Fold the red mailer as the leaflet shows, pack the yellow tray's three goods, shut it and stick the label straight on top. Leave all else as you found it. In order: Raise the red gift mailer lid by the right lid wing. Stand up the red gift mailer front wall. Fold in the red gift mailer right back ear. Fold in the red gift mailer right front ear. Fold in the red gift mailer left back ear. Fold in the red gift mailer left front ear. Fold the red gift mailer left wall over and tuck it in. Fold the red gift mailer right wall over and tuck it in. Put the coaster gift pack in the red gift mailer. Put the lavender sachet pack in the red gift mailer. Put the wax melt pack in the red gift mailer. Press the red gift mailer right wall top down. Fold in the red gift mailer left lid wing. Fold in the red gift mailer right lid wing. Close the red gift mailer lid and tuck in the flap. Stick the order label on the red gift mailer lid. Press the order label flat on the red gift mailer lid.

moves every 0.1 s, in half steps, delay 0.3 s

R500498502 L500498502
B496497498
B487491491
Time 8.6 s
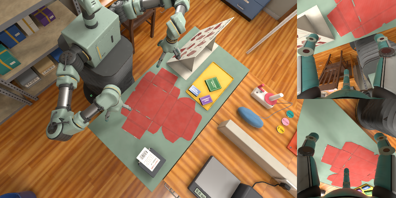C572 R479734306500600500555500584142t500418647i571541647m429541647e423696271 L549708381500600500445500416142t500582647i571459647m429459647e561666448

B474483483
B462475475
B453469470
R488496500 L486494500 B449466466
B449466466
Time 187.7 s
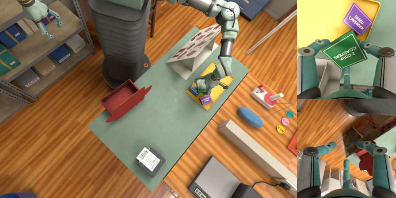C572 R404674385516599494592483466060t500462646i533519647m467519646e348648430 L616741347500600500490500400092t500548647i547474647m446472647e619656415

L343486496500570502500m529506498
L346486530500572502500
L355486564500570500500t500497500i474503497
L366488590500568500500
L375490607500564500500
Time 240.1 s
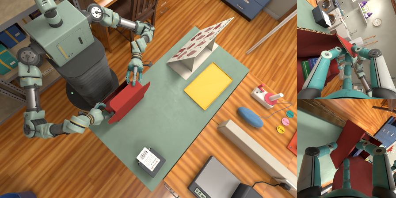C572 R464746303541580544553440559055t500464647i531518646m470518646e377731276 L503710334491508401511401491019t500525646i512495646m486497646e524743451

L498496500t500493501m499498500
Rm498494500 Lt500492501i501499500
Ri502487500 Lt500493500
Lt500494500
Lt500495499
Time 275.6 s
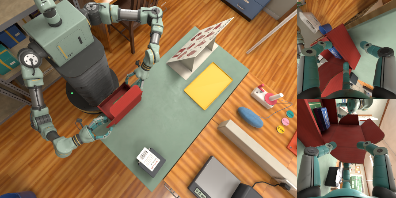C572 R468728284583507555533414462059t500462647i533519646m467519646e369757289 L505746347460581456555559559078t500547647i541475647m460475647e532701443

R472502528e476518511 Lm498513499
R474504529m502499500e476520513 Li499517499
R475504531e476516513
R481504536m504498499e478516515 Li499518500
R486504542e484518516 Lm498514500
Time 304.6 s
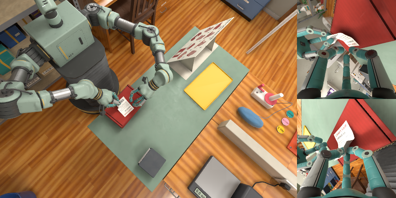C572 R482733314557582496427553544000t500492646i508505645m494504644e390655290 L505730315437567460556574536015t500516646i513492646m487492647e525698407

hold
hold
R500498498 L499498504
hold
R500498498
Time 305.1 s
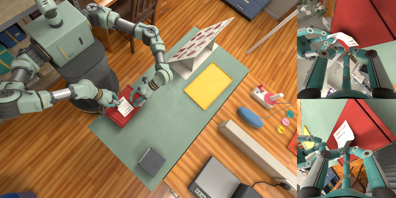C572 R481734314557582496427552544000t500492646i508505645m494504644e390655290 L505730315437567460556574536015t500516646i513492646m487492647e525698407

hold
hold
hold
R501496492500486500500
R503496482500474500500
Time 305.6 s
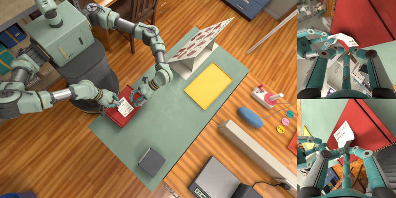C572 R482734313557582496427552544000t500492646i508505645m494504644e390655290 L505730315437567460556574536015t500516646i513492646m487492647e525698407

R503496480500474500500
hold
R500496498
hold
hold
hold
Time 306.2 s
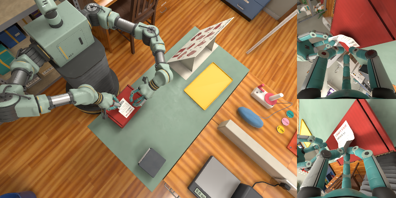C572 R482734311557582503422552535000t500492646i508505645m494504644e387658287 L505730315437567460556574536015t500516646i513492646m487492647e525698407

R493508503
R489518505
R485526506e502524486
R487526508e503530482
R491518507
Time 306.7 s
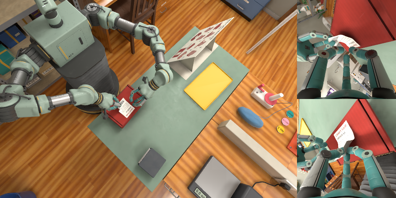C572 R482734311557582503422552534000t500492646i508505645m494504644e387658287 L505730315437567460556574536015t500516646i513492646m487492647e525698407

hold
hold
hold
hold
L480512483
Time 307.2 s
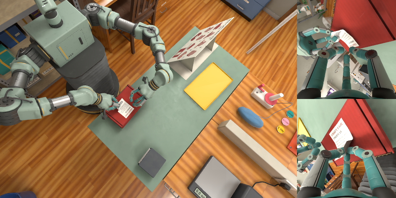C572 R481738312557582504422552535000t500492646i508505645m494504644e387662285 L505730315437567460556574536015t500516646i513492646m487492647e525698407

R498498502 L463528462
L447542444
L448544442
L462538458
L479530479
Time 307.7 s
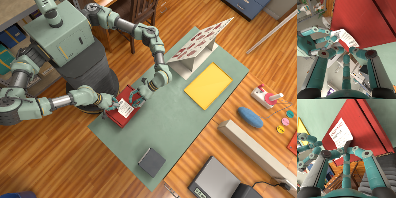C572 R481738312557582503422552534000t500492646i508505645m494504644e387662285 L502733312437567460556575536015t500516646i513492646m487492647e523700403

L493522495498500500500
L498518502
L497512504
L497504504
L495488505
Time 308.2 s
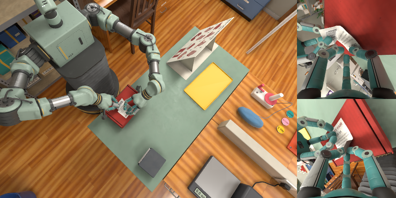C572 R480738312557582504422552534000t500492646i508505645m494504644e387662285 L497740305437567460556575536015t500515646i513492646m487492647e521704398

L495476509t500504502
L489474521t500504502
L485482532
L482492542t500499500
L482498542t500499500
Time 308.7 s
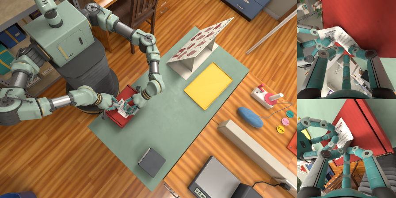C572 R480738312557582504422552534000t500492646i508505645m494504644e387662285 L496739305437567460556575536015t500516647i513492646m487492647e521704399

L487504533
L491512519
L495518507
Rt500502499i498498499 L497518504
Rt500501500i499499500m501499500 L498514502t500501500
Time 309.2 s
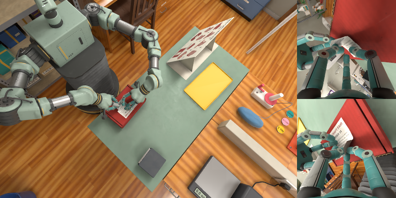C572 R480738312557582503422552534000t500492646i508505645m494504644e387662285 L493738312437567459556575536015t500516647i513492646m487492647e525704407

Rt500499500i501501500m499500500
Rt500498500i502501500m498501500 Lt500504501
Rt500497500i503502500m497502500 Lt500506502
Rt500496500i504502500m496502500 Lt500507503
Rt500494500i504502501m494503501 Lt500507503
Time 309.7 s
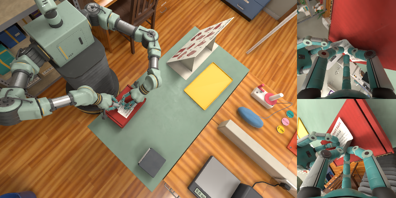C572 R481738312557582503422552534002t500491646i509505645m493505645e387662285 L493741312437566459556575536012t500512645i513492646m487492647e525706407

Rm493503501 Lt500508503
Ri502501501m493502501 Lt500508503
Rm494501501 Lt500509503
Rt500499501
Lt500509504
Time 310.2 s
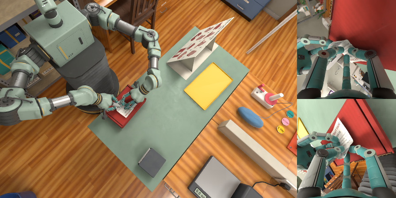C572 R480738312557582503422552534014t500485646i513508646m487509646e387662285 L493741312437566460556575536013t500513645i513492646m487492647e525706407

R497498504i501501500 Lt500509504
R491500507m500499500 Lt500510504
R482502510m501499500
R474502512m502499500
R469500516m502499500 Lt500510504
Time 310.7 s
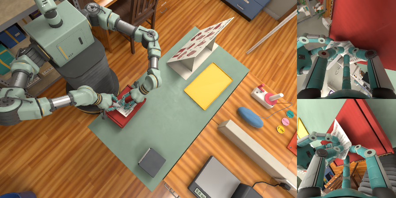C572 R480738312557582503422552534020t500483647i514508646m482510647e387662285 L493741312437566460556575536014t500514646i513492646m487492647e525706407

R465496519m502499500 Lt500511504
R462490515t500496500i504502501m498501500
R445480486t500487499i511506500m490506499
R428470453t500480499i518510500m483510499e400518480
R409458418506508503500t500479500i519511500m482511500 Lt500511504
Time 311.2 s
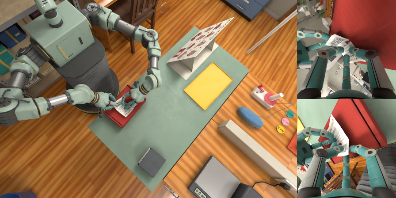C572 R475739314557582503422553534020t500483647i515509646m483509647e383662284 L493741312437566459556575536015t500515646i513492646m487492647e525706407

R401454401511518506500e357542479
R405452399522536513500i507504500e378538489
R414456409532550519500e408528497 L500504502
R428462423537560524500 L500492502
R439466433539564524500 L496482501
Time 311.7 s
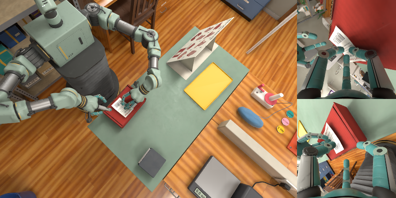C572 R461733304556583503423551538065t500459647i534520647m465520647e364665281 L493741312437566459556575535015t500515646i513492646m487492647e525706407

R446468440539566524500 L484480498t500510503
R448470442541566524500e486504502 L472486496
R447470444541566524500e490508499 L460492494t500503500
R451472446537562524500 L459496492t500499500
R465478463526544516500 L468502495t500496499
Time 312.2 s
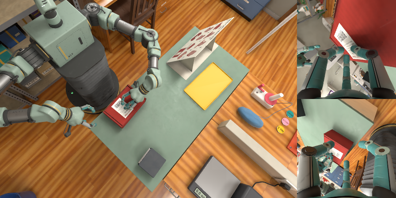C572 R445725286544590505444524579070t500457647i537521647m463521647e348668281 L492739312437567460556575536020t500523649i513492646m487492647e525704406

L484510498t500493498
R494494497 L495516503t500493498
R500496502500502502500 L499518504t500495498
L499514504
L499506504
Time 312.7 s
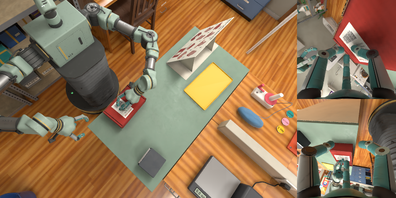C572 R437721277536593510472500596070t500457647i537521647m463521647e346669281 L486739310437567460556575536018t500520648i513492646m487492647e524705405

L495490505
L491476509
R499498504 L479474517t500503501
L475482523
L476498523
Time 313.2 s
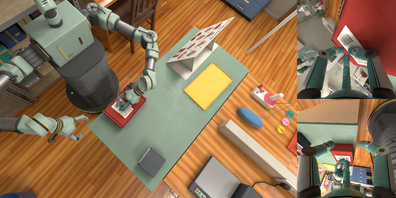C572 R437721277535593510473500596070t500457647i537521647m463521647e346669282 L486741310437567460556575536014t500514646i513492646m487492647e524706405

L486510514t500499500
L495516507t500499500
L498518502
L500512502
hold
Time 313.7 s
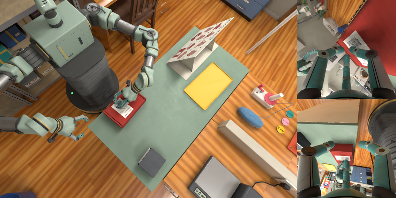C572 R437721277535593510473500596070t500457647i537521647m463521647e346669282 L482739314437567460556575536015t500516646i513492646m487492647e525706408

L497490506t500502501
L493476507t500503501
L493474507t500504501
Lt500501500
hold
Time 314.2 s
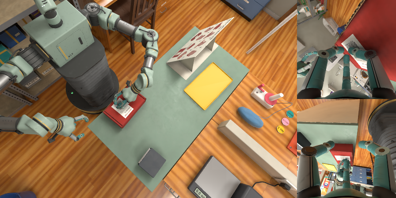C572 R437721277535593510473500596070t500457647i537521647m463521647e346669282 L482741314437567460556575536014t500514646i513492646m487492647e525706408

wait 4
L499496504
R501496504
L501496504
hold
hold
L499498504
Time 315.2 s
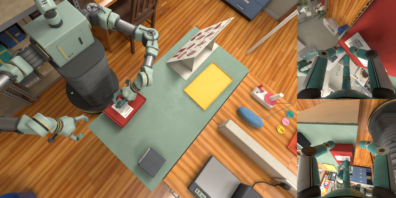C572 R437721277535593510473500596070t500457647i537521647m463521647e346669282 L481738314437567460556575536015t500517646i513492646m487492647e525705408

hold
L497498506
L486498512
L477498521
L477504521
L486512514
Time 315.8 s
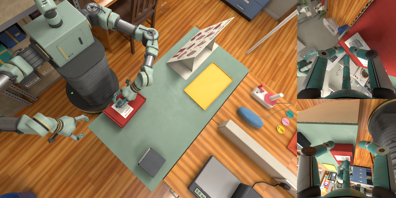C572 R437721277535593510473500596070t500457647i537521647m463521647e347669282 L481738314437567460556575536015t500517646i513492646m487492647e526705408

L495518507
L499520504
hold
L499502504
L499480504
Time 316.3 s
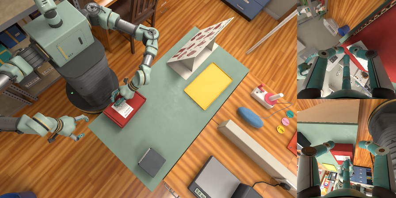C572 R437721277535593510473500596070t500457647i537521647m463521647e347669282 L478741317437567460556575536015t500516646i513492646m487492647e526706410

L503458508502498498500t500507502i504498500m496497500
L521444533505494495500t500516501i512493500m489493500e508446525
L543442565510488489500t500521500i518490500m482490500e518438559
L565448594514482484500t500521500i520488500m480489500
L579454612517478480500i514492500
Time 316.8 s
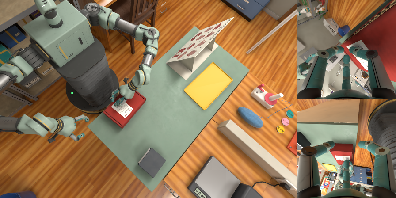C572 R437721277535593510473500596070t500457647i537521647m463521647e347669282 L478738317438567460556574537020t500519647i515491646m485491647e526705410

L584460621519476479500
L586462621519474479500
L586462621521474479500
L586462621521476479500
L586464621521476479500
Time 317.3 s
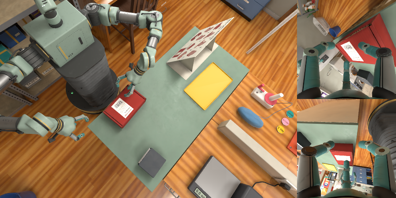C572 R437721277535593510473500596070t500457647i537521647m463521647e347669282 L494728339454579460558561554069t500543647i537479647m463479647e531690432

L580466615519478479500
L557474583514484484500
L530484545
L508494515505496497500
hold
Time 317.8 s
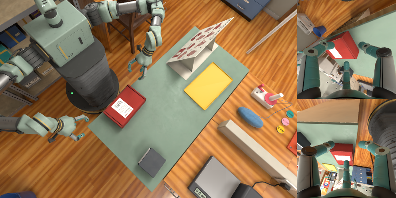C572 R437721277535593510473500596070t500457647i537521647m463521647e347669281 L512722363472589465555545570069t500543647i537479647m463479647e529682453

hold
hold
hold
hold
hold
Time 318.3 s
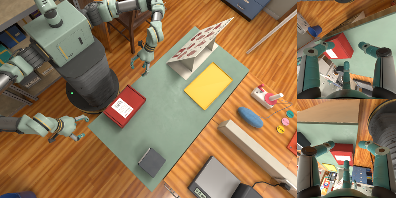C572 R437721277535593510473500596070t500457647i537521647m463521647e347669281 L513722364474590466555543572069t500543647i537479647m463479647e529681454

hold
hold
hold
hold
hold
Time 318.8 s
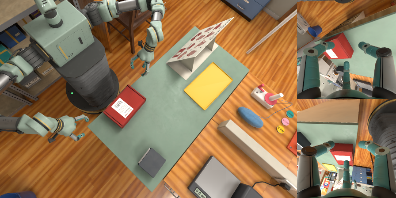C572 R437721277535593510473500596070t500457647i537521647m463521647e347669281 L513722364474590466555543572069t500543647i537479647m463479647e529681454

hold
hold
hold
hold
hold
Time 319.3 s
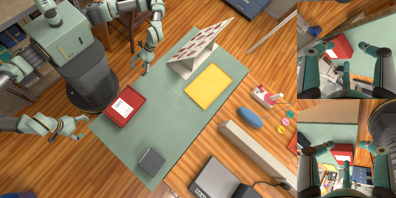C572 R437721277535593510473500596070t500457647i537521647m463521647e347669281 L513722364474590466555543572069t500543647i537479647m463479647e529681454

done
